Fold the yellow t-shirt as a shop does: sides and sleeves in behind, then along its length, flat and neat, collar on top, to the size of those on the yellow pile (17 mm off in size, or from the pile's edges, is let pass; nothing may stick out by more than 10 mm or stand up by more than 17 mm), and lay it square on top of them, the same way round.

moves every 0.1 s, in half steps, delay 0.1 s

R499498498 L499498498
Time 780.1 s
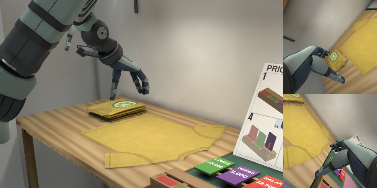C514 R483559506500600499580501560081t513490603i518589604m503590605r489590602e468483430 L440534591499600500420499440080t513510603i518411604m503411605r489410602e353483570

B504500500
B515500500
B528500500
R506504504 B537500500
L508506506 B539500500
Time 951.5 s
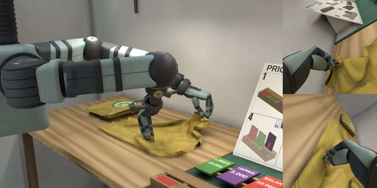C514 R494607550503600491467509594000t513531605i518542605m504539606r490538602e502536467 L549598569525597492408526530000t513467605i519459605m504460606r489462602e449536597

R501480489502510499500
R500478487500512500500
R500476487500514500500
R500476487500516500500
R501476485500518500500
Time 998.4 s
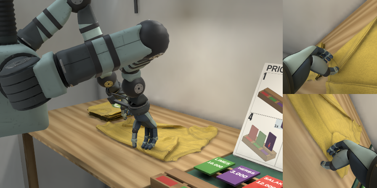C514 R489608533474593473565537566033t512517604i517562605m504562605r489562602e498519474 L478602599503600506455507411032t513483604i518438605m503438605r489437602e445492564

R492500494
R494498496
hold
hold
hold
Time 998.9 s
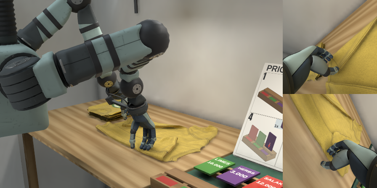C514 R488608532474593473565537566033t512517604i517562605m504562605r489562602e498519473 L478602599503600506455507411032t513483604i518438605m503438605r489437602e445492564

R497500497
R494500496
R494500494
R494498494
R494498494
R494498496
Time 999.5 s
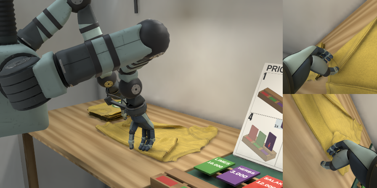C514 R487608530474593473565537566033t512517604i517562605m504562605r489562602e499519473 L478602599503600506455507411032t513483604i518438605m503438605r489437602e445492564

R495494497e503508497
R497490499e501502497
R500486500e499492496
R498484501e497492499
R497482499
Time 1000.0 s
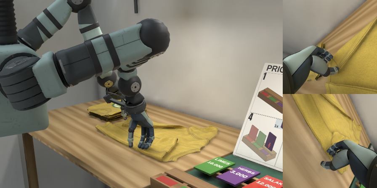C514 R486606530474593474565537566033t512517604i517562605m504562605r489562602e499518472 L478603599503600506455507411032t513483604i518438605m503438605r489437602e445492564

R500480500
R508476506501498497500
R519474513505496496500
R532472521508492493500
R543474528509490490500
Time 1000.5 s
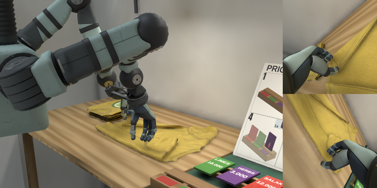C514 R490600532476594475565535568033t512517604i517562605m504562605r489562602e498515470 L478602599503600506455507411032t513483604i518438605m503438605r489437602e445492564

R549480532511488490500
R550486536511488490500
R550492536511490490500
R546496535511490490500e505516503
R543498534512490492500e507522502
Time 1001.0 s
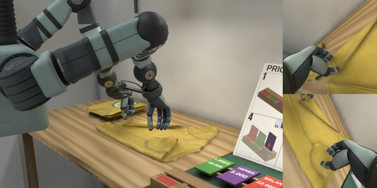C514 R504597542487598483560522577033t512517604i517562605m504562605r489562602e498514470 L478603599503600506455507411032t513483604i518438605m503438605r489437602e445492564

R546500535510490492500
R546500535510490492500
R541500535510490492500
R538502531511490494500
R536502530509492495500
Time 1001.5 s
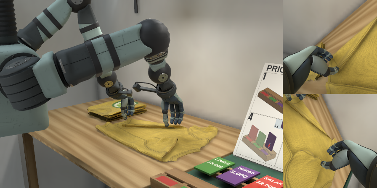C514 R516597552495599491553510584033t512517604i517562605m504562605r489562602e499518472 L478603599503600506455507411032t513483604i518438605m503438605r489437602e445492564

R532502527509492495500
R527502523507494496500
R515500512
R503498503
hold
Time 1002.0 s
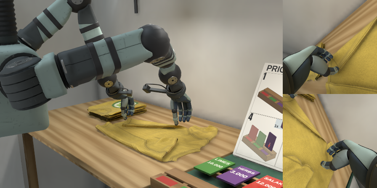C514 R524598558498600497548504587033t512517604i517562605m504562605r489562602e499522475 L478603599503600506455507411032t513483604i518438605m503438605r489437602e445492564

hold
R476500491496496506500
R455500486489494512500
R450500483486494513500e497496510
R452502484486494513500
R455504486487494513500
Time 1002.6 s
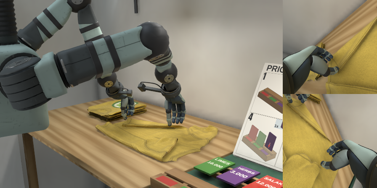C514 R516598556492599490545513588033t512517604i517562605m504562605r489562602e498520475 L478602599503600506455507411032t513483604i518438605m503438605r489437602e445491564

R459504486489494510500
R461504486488496508500
R466504486490498508500
R471504489492498507500
R478506491494498506500
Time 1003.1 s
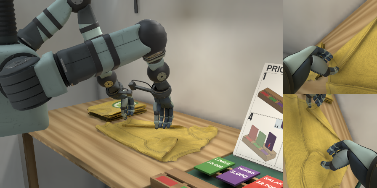C514 R506599552483596479539527588033t512517604i517562605m504562605r489562602e497519477 L478603599503600506455507411032t513483604i518438605m503438605r489437602e445492564

R482506491
R485508492499498503500
R489512493
R492518494
R494524496
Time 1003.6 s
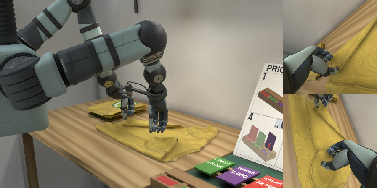C514 R501602549480595475537531588033t512517604i517562605m504562605r489562602e497519478 L478602599503600506455507411032t513483604i518438605m503438605r489437602e445492564

R496528495
R498524494
R497516497
R497508499
hold
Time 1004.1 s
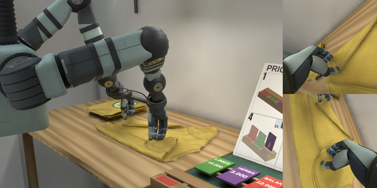C514 R501608548480595475537531588033t512517604i517562605m504562605r489562602e498523478 L478603599503600506455507411032t513483604i518438605m503438605r489437602e445492564

R503496501
R504494501
R512488498e501502497
R519480494e501498496
R522480490e500492494
